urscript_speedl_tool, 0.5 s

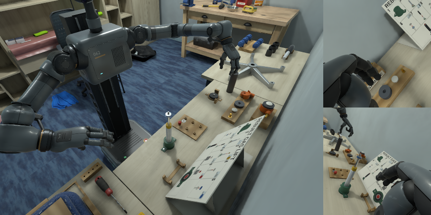R -250 483 341, 33 91 26, 92 -37 11, 96, tips 17 -13 122, 29 106 123, 6 107 125, -18 107 121. L 352 510 839, -3 100 -4, -51 2 86, 62, tips 17 -8 124, 27 -86 125, 6 -86 124, -13 -41 66. Base. Camera 1525, -3 69 73, 100 4 0

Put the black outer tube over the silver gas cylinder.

speedl(in_tool([0.000, 0.000, 0.000, 0.00, 0.00, 0.00]), a=5) # right
rq_move(0) # right
set_thumb([0.000, 0.000, 0.000]) # right
set_index([0.000, 0.000, 0.000]) # right
set_middle([0.000, 0.000, 0.000]) # right
set_ring([0.000, 0.000, 0.000]) # right
speedl(in_tool([-0.217, 0.056, 0.008, -0.02, -0.05, 0.04]), a=5) # left
rq_move(91) # left
set_thumb([0.000, 0.000, 0.000]) # left
set_index([0.000, 0.000, 0.000]) # left
set_middle([0.000, 0.000, 0.000]) # left
set_ring([0.000, 0.000, 0.000]) # left
set_base([0.000, 0.000, 0.000])
